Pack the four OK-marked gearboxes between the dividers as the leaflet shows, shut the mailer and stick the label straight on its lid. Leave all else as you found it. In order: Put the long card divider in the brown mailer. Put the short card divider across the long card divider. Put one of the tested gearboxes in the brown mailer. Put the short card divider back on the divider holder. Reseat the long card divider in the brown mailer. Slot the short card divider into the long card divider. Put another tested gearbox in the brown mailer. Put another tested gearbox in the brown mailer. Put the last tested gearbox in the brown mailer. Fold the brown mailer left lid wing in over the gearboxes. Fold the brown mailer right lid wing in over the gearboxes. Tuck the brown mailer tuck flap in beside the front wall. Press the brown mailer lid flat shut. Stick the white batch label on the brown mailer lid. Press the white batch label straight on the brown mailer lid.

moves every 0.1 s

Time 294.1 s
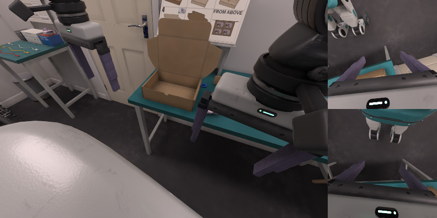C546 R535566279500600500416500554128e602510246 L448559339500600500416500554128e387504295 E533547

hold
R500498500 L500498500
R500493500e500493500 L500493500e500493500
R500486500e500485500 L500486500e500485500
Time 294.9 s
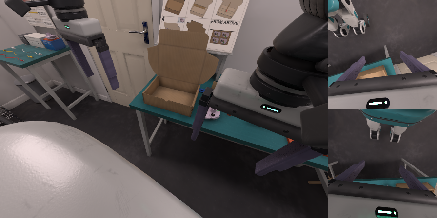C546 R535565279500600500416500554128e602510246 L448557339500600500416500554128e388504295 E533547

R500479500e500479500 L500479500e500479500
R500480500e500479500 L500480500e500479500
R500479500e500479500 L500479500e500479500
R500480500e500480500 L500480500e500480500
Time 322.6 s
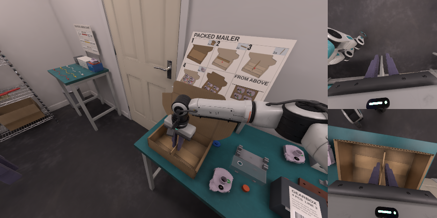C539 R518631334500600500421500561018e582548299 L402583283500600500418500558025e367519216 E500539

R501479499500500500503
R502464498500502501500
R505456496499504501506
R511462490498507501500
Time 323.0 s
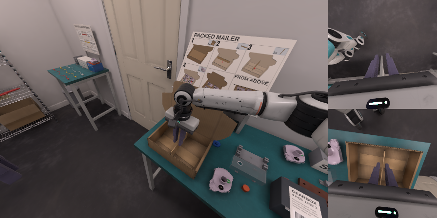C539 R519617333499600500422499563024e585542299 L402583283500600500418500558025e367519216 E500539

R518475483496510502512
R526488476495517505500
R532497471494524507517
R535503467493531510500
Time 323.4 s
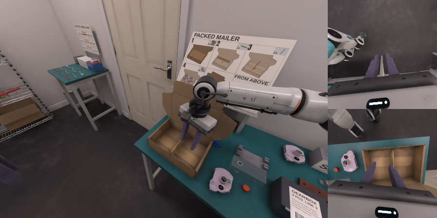C539 R529610324491600495441499580053e601540292 L402583283500600500418500558025e367519216 E500539

R536505466493537512505
R537506465494538513500
R539507465496536513500
R541506465498528511500
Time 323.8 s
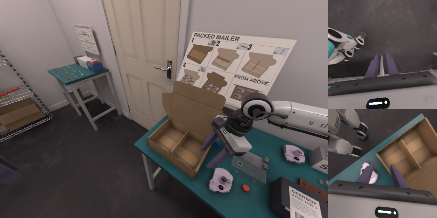C539 R546613308470595498492499600058e627544266 L402583283500600500418500558025e367519216 E500539

R540506467499519507500
R531505474500511504500
R521504483500505502500
R511502492
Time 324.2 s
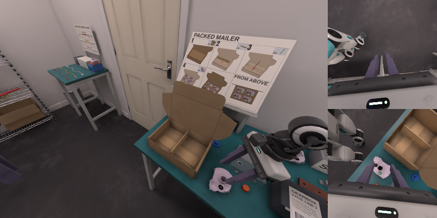C539 R559614297463593506512499599058e638542242 L402583283500600500418500558025e367519216 E500539

hold
hold
hold
R500509499499497500500
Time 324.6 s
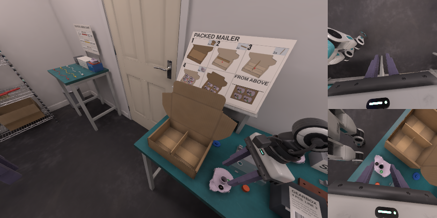C539 R560615297463593505512500599058e638542241 L402583283500600500418500558025e367519216 E500539

R501518499499494500500
R501525499500493500500
R500528499501494500500
R500526499
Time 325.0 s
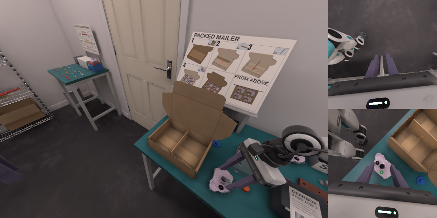C539 R560625296462593501503500600058e637544243 L402583283500600500418500558025e367519216 E500539

R500520500
R501511500
hold
Re500495502
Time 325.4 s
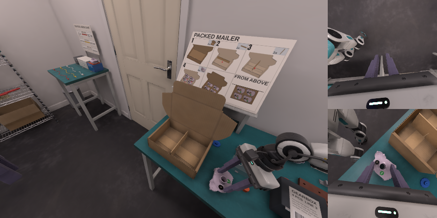C539 R561630296462593501503500600058e637546244 L402583283500600500418500558025e367519216 E500539

R500499500500500500460
R500499501500499500460
R500500500500500500460
hold
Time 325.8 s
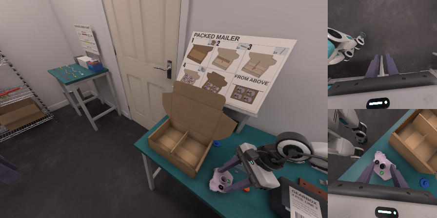C539 R561630296462593501502500600057e637544245 L402583283500600500418500558025e367519216 E500539

R500500500500500500460
R500500500500500500466
hold
hold
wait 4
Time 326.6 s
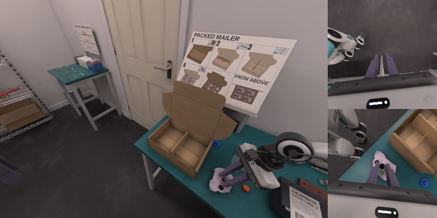C539 R561630296462593501503500600025e637544245 L402583283500600500418500558025e367519216 E500539

R500491500
R500479500
R500464500
R499454501
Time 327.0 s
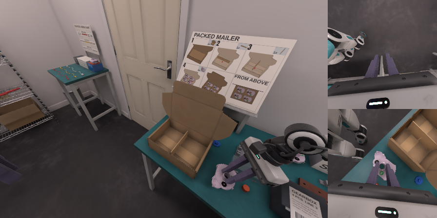C539 R561618296462593502503499600025e638542243 L402583283500600500418500558025e367519216 E500539

R496453505499503500500
R492459511499507500500
R485471519500511500500
R480483526500514500500
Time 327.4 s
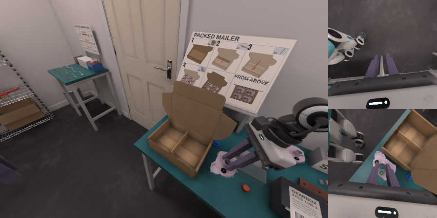C539 R556603302463593506515500599025e637540246 L402583283500600500418500558025e367519216 E500539

R475493534500522500500
R473500540500530500500
R473503540501535500500
R475503538501538500500
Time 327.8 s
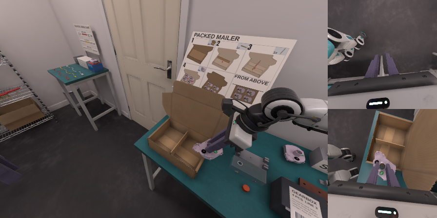C539 R544603319470593521558500582025e630540263 L402583283500600500418500558025e367519216 E500539

R477503535501539501500e475498538
R479504534501539501500
R479504535501539500500
R477504536501539500500
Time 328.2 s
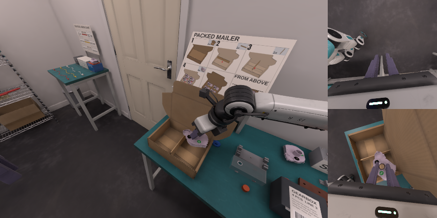C539 R535604334486593534593500536025e616540280 L402583283500600500418500558025e367519216 E500539

R473504540501536500500
R471504542501532500500
R470504541501525500500
R471504538501517500500
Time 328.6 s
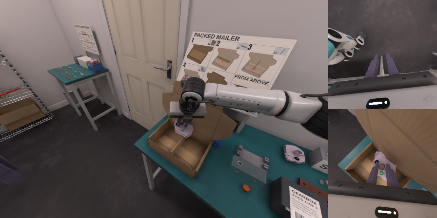C539 R522606352503593537600500493025e592542296 L402583283500600500418500558025e367519216 E500539

R478503529501509500500
R486502519501504500500
R494501510
hold
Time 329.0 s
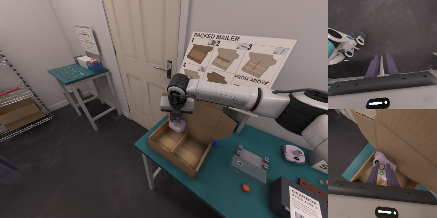C539 R516607359505593537599500487025e580542300 L402583283500600500418500558025e367519216 E500539

hold
hold
R500510500
R499521499
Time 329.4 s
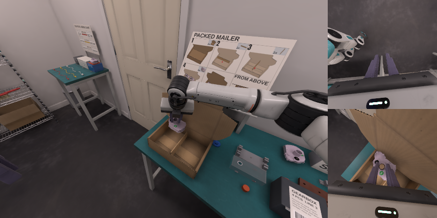C539 R516610359505593537599500487025e580543300 L402583283500600500418500558025e367519216 E500539

R499530499
R500534500e498513499
R500534500
R500530500
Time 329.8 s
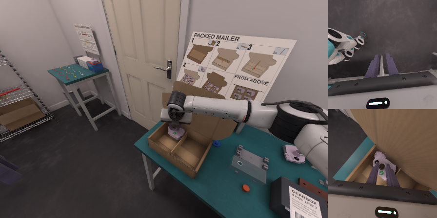C539 R516624359505593537599500487025e579549300 L402583283500600500418500558025e367519216 E500539

R500523500
R500514500500500500526
R500506500
hold
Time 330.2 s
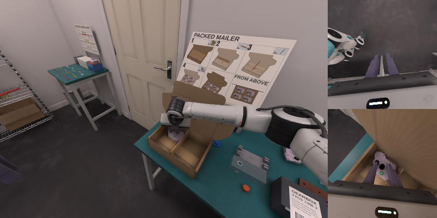C539 R516629359505593537599500487046e578553299 L402583283500600500418500558025e367519216 E500539

hold
hold
hold
R500490499499501500500
R499479497499502501494
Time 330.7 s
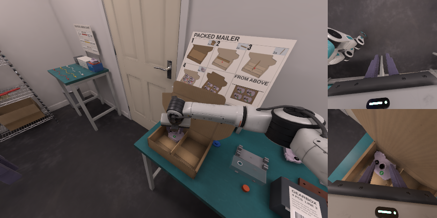C539 R516628359505593537599500487051e578552299 L402583283500600500418500558025e367519216 E500539

R496470490497505501500
R492468481494509501482
R487476470489514502500
R483487461486518504493
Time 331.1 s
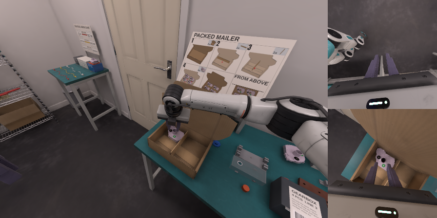C539 R513616351507596527596500474033e576547301 L402583283500600500418500558025e367519216 E500539

R483495459486520505500
R486499463487519505500
R491502471490514504500
R497502479494509503500
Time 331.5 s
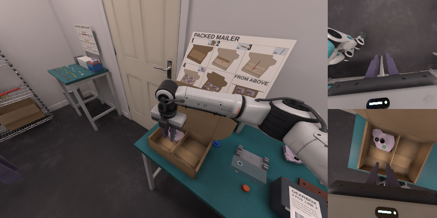C539 R507615335505600508586500449026e573549301 L402583283500600500418500558025e367519216 E500539

R502502487496506502500
R507502493497504502500
R514503499497504502500
R520503504497504502500
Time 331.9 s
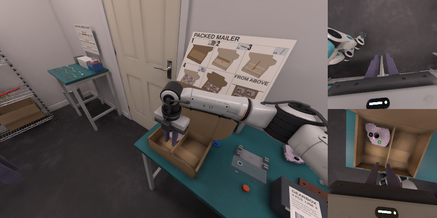C539 R510616331502600503582500442026e578551300 L402583283500600500418500558025e367519216 E500539

R521503507498503502500
R518502508498502501500
R511502506
R504501503500501500500
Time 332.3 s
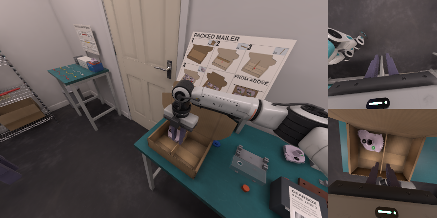C539 R518617334500600500580500440026e583551298 L402583283500600500418500558025e367519216 E500539

hold
hold
R500509500
R500518500
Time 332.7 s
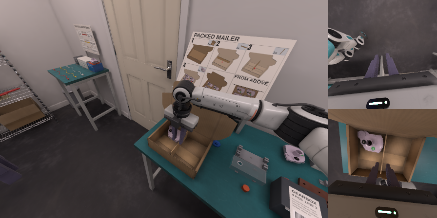C539 R518618334500600500579500439026e584552298 L402583283500600500418500558025e367519216 E500539

R500524499
R500526500
R500524500
R500518500
